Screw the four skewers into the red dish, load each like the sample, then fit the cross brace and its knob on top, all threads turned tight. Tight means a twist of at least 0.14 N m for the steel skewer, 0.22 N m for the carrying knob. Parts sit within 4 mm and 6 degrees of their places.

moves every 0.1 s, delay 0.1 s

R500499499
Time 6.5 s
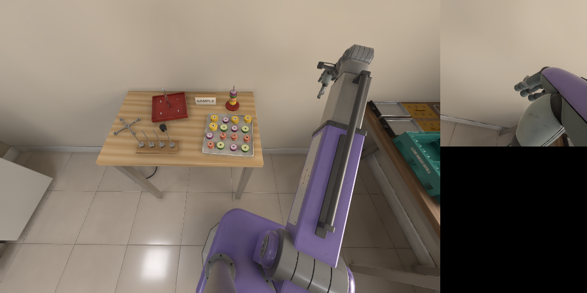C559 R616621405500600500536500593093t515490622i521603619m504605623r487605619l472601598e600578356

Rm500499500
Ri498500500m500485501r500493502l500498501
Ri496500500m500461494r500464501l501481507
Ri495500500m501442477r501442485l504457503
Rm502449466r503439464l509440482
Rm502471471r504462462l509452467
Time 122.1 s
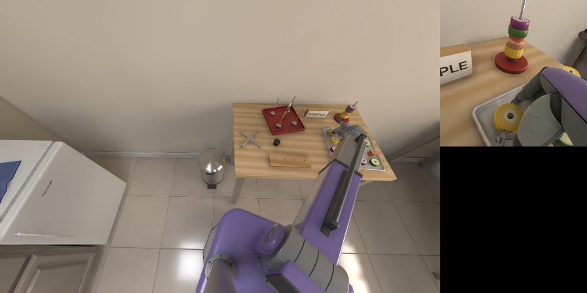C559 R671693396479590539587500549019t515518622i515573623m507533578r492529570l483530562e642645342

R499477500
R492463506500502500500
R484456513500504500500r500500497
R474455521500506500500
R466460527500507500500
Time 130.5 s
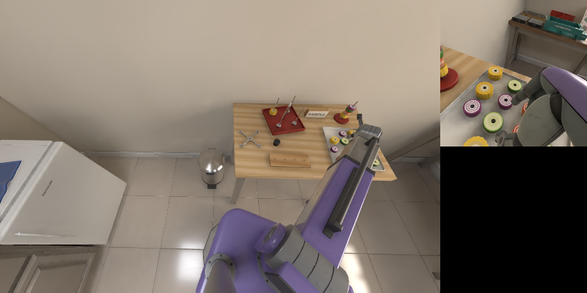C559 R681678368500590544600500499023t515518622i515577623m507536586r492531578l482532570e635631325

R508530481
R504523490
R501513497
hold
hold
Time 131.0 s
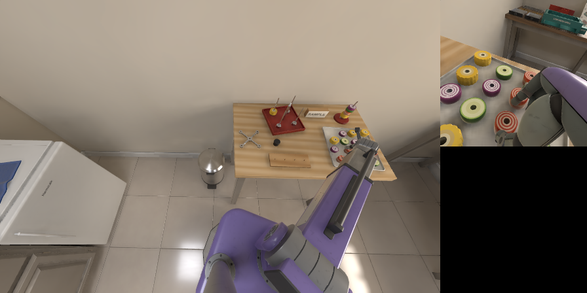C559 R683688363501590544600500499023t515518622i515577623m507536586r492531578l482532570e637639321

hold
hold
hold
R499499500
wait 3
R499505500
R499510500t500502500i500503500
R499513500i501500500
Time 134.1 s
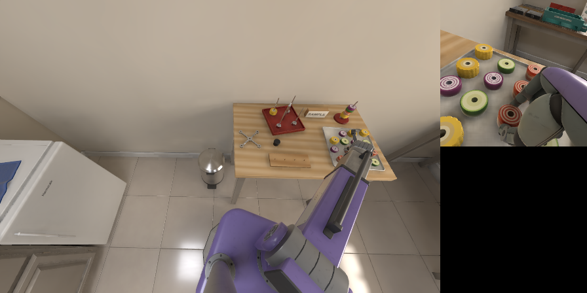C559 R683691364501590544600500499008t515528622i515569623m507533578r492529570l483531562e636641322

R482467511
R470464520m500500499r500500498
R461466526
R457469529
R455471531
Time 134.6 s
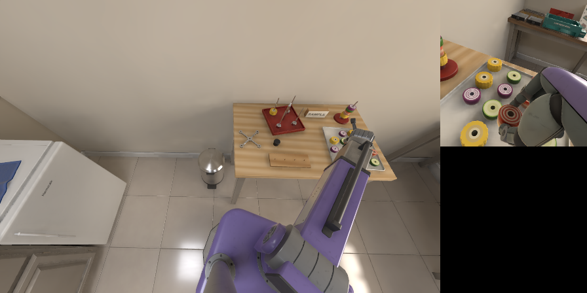C559 R668674373501590544600500499008t515528622i515569623m507533576r492529569l483531561e624628329

R454472531
R455474531
R455475531
R453476532
R453477532
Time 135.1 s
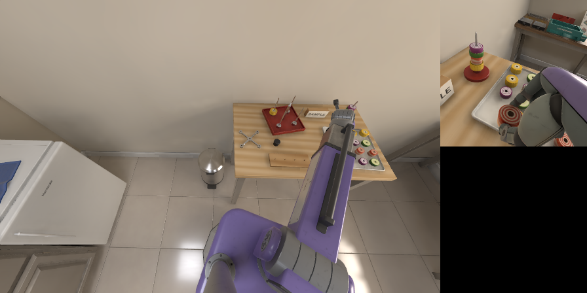C559 R648663387501590544600499499008t515528622i515569623m507533576r492529569l483531561e605618342

R453478532
R453478533
R453479533
R453480533
R452482532
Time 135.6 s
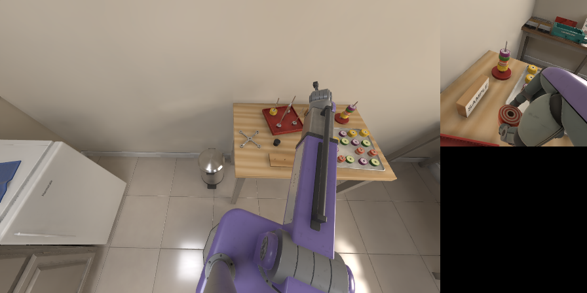C559 R625652404501590544600499499008t515528622i515569623m507533576r492529569l483531561e586609356

R451483533
R451484533
R451488533
R452491533
R454496532
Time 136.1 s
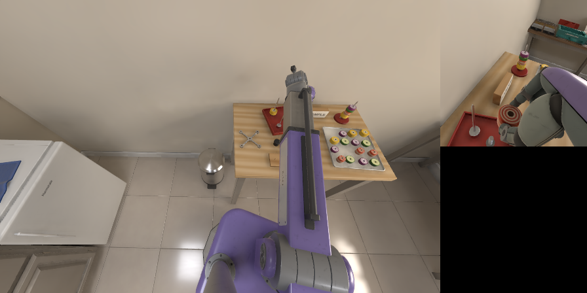C559 R598645422501590543600499499008t515528622i515569623m507533576r492529569l483531561e566604372

R459504528t502507498r499500498
R469512520
R482516512
R494514504
R499507500
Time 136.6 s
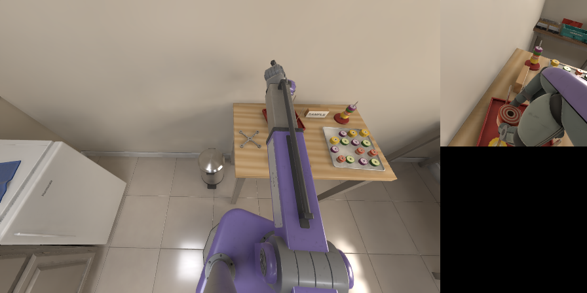C559 R585651431501590544600500499007t516528622i515569623m507533576r492529569l483531561e555608381

hold
hold
Rt500506498
hold
hold
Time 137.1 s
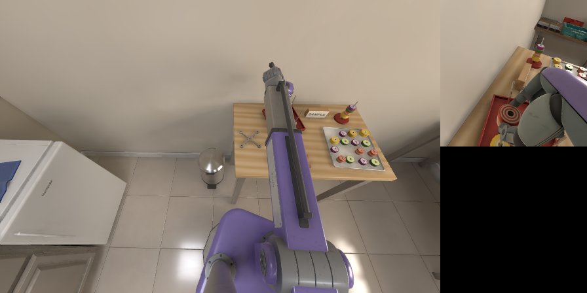C559 R585651431501590544600500499007t515528622i515569623m507533576r492529569l483531561e555609381

R502499498
R502499497
hold
R501498498
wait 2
R501501499
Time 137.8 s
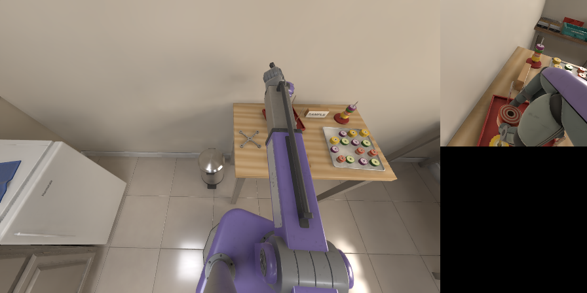C559 R585651431501590544600500499007t515528622i515569623m507533576r492529569l483531561e555608381

R501504500
R501509500
R501513499
R501518499
R501523499
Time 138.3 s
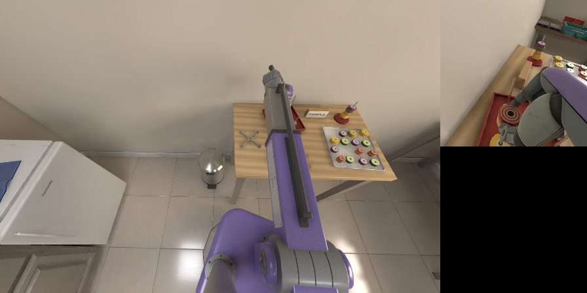C559 R585657431501590544600500499007t515528622i515569623m507533576r492529569l483531561e556613381

R500532499
R500539498
R500539498
R501533498
R501525499
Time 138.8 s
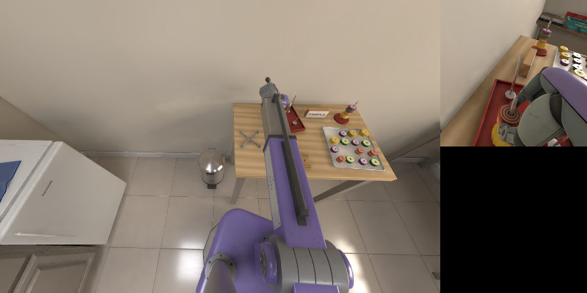C559 R585675431501590544600500499007t515528622i515569623m507533576r492529569l483531561e555628381

R501518499
R501509499
hold
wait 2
Rt500503500i500497500r500500499
R500498498t501500500i500501500r500500501l500500501
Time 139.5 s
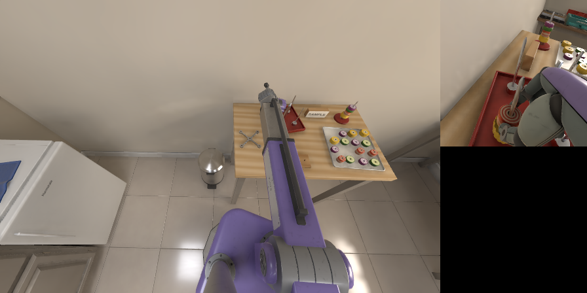C559 R585679431501590544600500499008t515528622i515569623m507533576r492529569l483531561e556632381

R500497499t500499500r499500500l499500500
R500497499r500500499l501500500
R501497499t500499500i500501500r500500499l501500500
R501496498l501500500
R501488496t500495500i500505500m500500501r500500501l500500501
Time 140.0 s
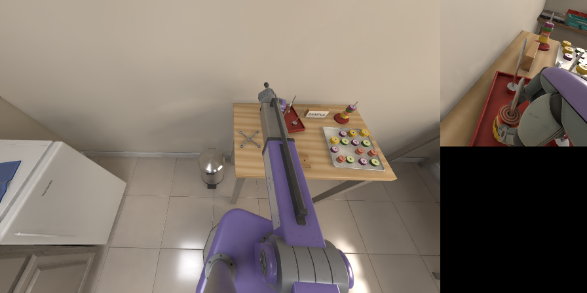C559 R585679431501590544600500499011t515526622i515571623m507533576r492529569l483531561e556632381

R501477494t500491499i500509499m500501503r500501503l500501504
R502462492500498500500t500493500i500506500m500502505r500502506l500501505
R504452489500496500500i500502500m500503505r500502506l500501505
R510448484500495500500m500501503r500501503l500501504
R517450477501495500500t500496500i500503500m499501503r499501503l500501505
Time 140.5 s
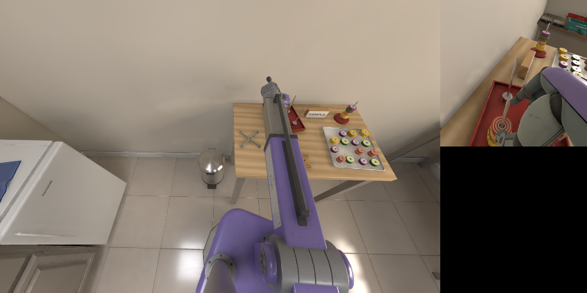C559 R586661427499590543600500503023t515518622i515577623m507536581r492531576l482532567e558617376

R528458470501494500500
R536469465500493500500m500501503
R542481461500493500500
R545490460500493500500m500500502
R546499460500493500500
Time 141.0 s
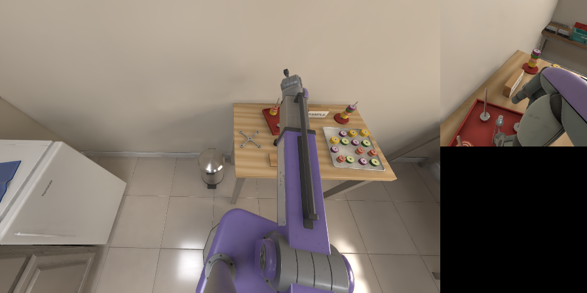C559 R601648413494590543599500513029t515515622i515580623m507536585r491532578l482532570e574606357

R547503460500492500500m500500502
R546507461500492500500
R546510461500492500500m500500501
R545513462500493500500
R545515462500493500500
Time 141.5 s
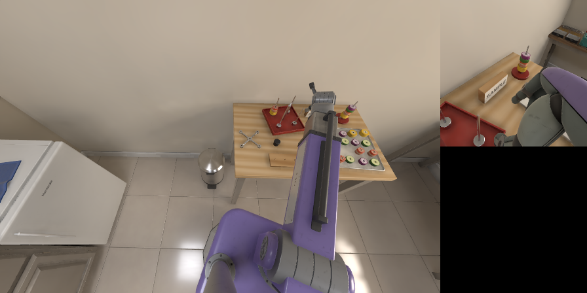C559 R623651394488590542596500527029t515514622i515580623m506536587r491532578l482532570e595609338

R545516463500492500500
R545517463500492499500
R544519464500492499500
R544520464500493500500
R544522465500493500500
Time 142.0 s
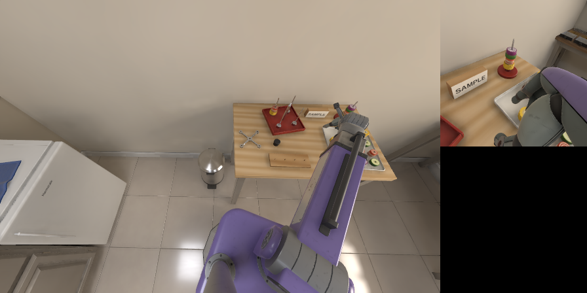C559 R647661375482590540591500541029t515514622i515580623m506536587r491532578l482532570e616617321

R544523465500493500500
R543525465499493499500
R543525465499493499500
R541527466500494499500
R540528468500494500500
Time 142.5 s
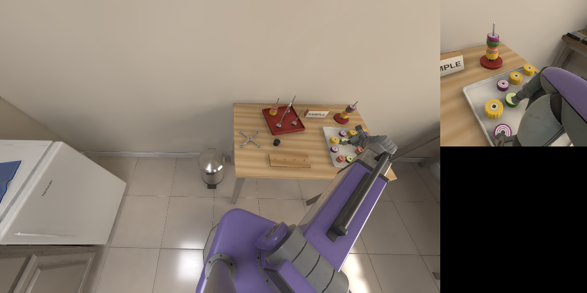C559 R668673358477590538586500551029t515514622i515580623m506536587r491532578l482532570e637627307

R534529473500495500500
R528529478499496500500
R517525486
R508521493
R501512498
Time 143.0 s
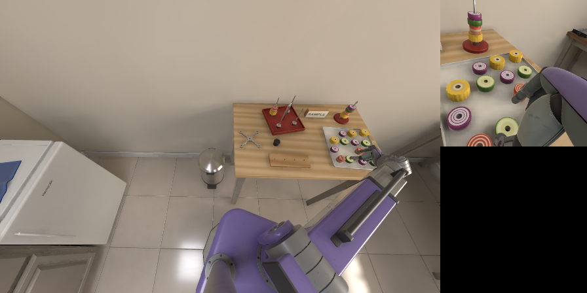C559 R680685349475590537583500556029t515514622i515580623m506536587r491532578l482532570e650638300

hold
hold
R500499500500499500500
R500499500
hold
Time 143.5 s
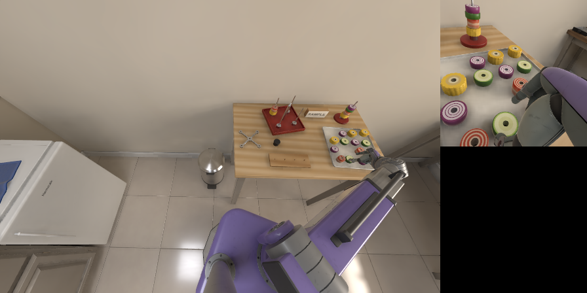C559 R680688349475590536582500557029t515514622i515580623m506536587r491532578l482532570e650639300

hold
hold
hold
R498499501
hold
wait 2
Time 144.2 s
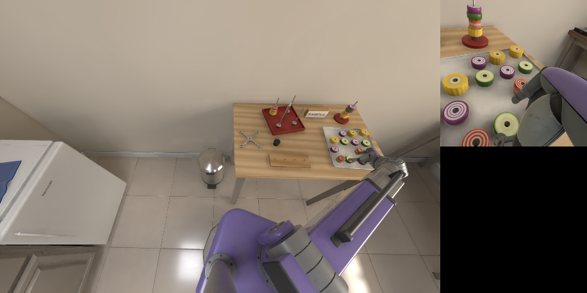C559 R679688350475590536582500557029t515514622i515580623m506536587r491532578l482532570e650639300

R500509499
R500517499t500501500i500503500
R500521500t500502500i500499500
R500517500i500499500
R500510500
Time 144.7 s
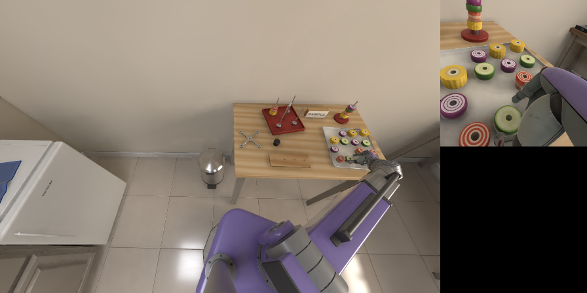C559 R680695350475590536582500557027t515516622i515580623m506536587r491532578l482532570e650645300

Rt500500499i500502500
Rt500505499i500497500m500499498r500499497l500500499
Rt500499500i500501500m500500501r500499499l500500501
Rt500501501i500499500m500500501
Rt500501501i500499500
Rt500503500i500499500
Ri500499500
Rt500502500
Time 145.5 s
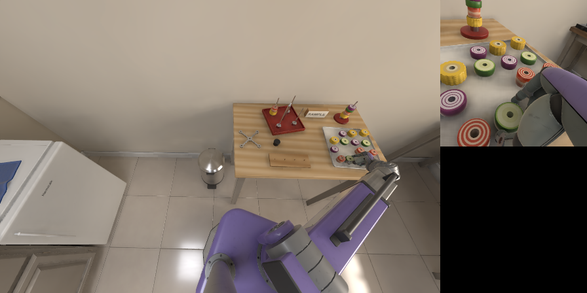C559 R680696350475590536582500557022t515520622i516579623m506536587r491531578l482532570e650646300

hold
Rt500503500
Rt500504500
hold
Rt499500500i500503500
Rt500503499i500497500m500499498r500500498l501500499
Rt500505499m500498496r501499496l501500497
Ri500495500m500498496l502499496
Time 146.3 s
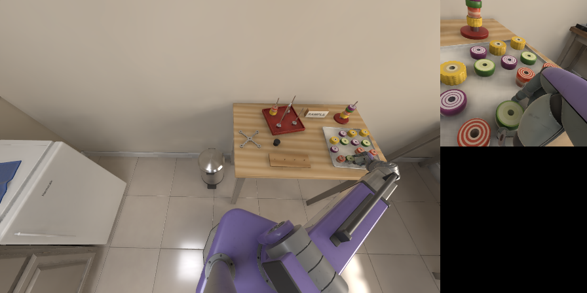C559 R680696350475590536582500557019t515523622i516579623m506535586r491531577l482532569e650646300

Rm500498496r500499496l501499496
Rm500498496r500499496l501499496
Rt500504499m500498496r500499496
Rm500499496r500499496l501500498
R499494499r500499496l501501498
R499484499
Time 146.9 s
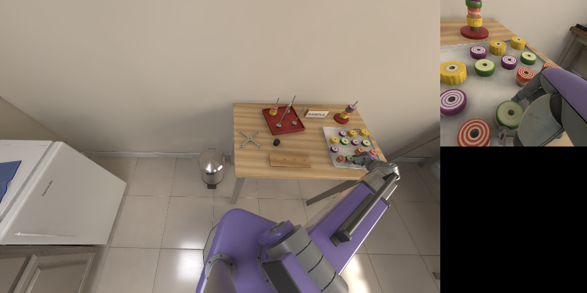C559 R680694349475590536582500557017t515524622i515579623m507532578r492529570l483531562e650645300

R495472503500501500500i500496500m500500498r500500497
R488461510500502500500
R478457518500503500500
R470459525500504500500
R464464531500505500500
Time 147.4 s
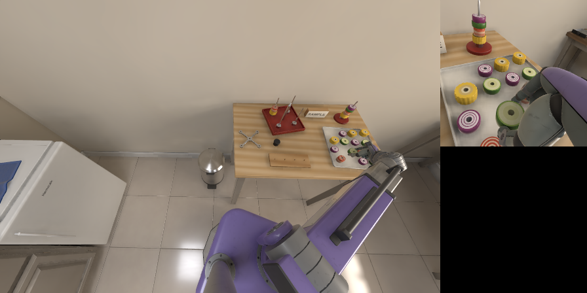C559 R671677357477590537585501553017t515524622i515579623m507532577r492529569l483531561e642631305

R460468534501505500500
R458471535501505500500
R458474535501505500500
R458476535500506500500
R458477535500506500500
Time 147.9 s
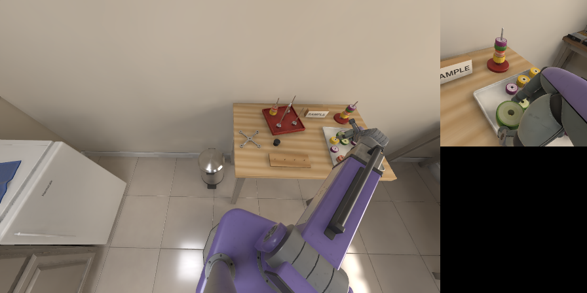C559 R652664373480590539589500545017t515524622i515579623m507532577r492529569l483531561e622620319

R457478536501506500500
R457479536501506500500
R456480537501506501500
R456482537500506501500
R456483537500506501500
